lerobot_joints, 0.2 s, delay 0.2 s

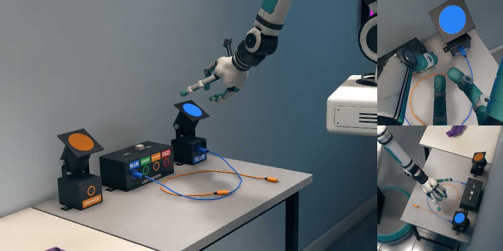R joints 14 16 139 19 -26 154, 570 -167 1107, 70 -33 -63, -66 1 -75, 23, tips 0 -19 147, 113 -36 129, 11 16 147, -12 15 147, -113 -37 129. Torso joints 817. Base. Camera -42 1383 1399, 40 -89 -23, -92 -40 -3
{"j1.pos": 14.3, "j2.pos": 15.7, "j3.pos": 138.9, "j4.pos": 19.2, "j5.pos": -26.4, "j6.pos": 154.1, "grip.pos": 14, "thumb_x.pos": 0.0, "thumb_y.pos": -19.2, "thumb_z.pos": 146.8, "index_x.pos": 112.9, "index_y.pos": -36.4, "index_z.pos": 129.0, "middle_x.pos": 11.1, "middle_y.pos": 16.2, "middle_z.pos": 146.6, "ring_x.pos": -11.6, "ring_y.pos": 15.4, "ring_z.pos": 146.9, "little_x.pos": -112.7, "little_y.pos": -36.8, "little_z.pos": 129.1, "t1.pos": 817.5, "forward.pos": 0.0, "left.pos": 0.0, "turn_left.pos": 0.0}

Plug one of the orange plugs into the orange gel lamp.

{"j1.pos": 15.3, "j2.pos": 15.2, "j3.pos": 139.3, "j4.pos": 16.0, "j5.pos": -24.4, "j6.pos": 148.1, "grip.pos": 14, "thumb_x.pos": 0.0, "thumb_y.pos": -19.2, "thumb_z.pos": 146.5, "index_x.pos": 112.6, "index_y.pos": -36.6, "index_z.pos": 129.1, "middle_x.pos": 11.6, "middle_y.pos": 15.9, "middle_z.pos": 146.5, "ring_x.pos": -11.3, "ring_y.pos": 16.0, "ring_z.pos": 146.5, "little_x.pos": -112.5, "little_y.pos": -36.5, "little_z.pos": 129.3, "t1.pos": 817.5, "forward.pos": 0.0, "left.pos": 0.0, "turn_left.pos": 0.0}
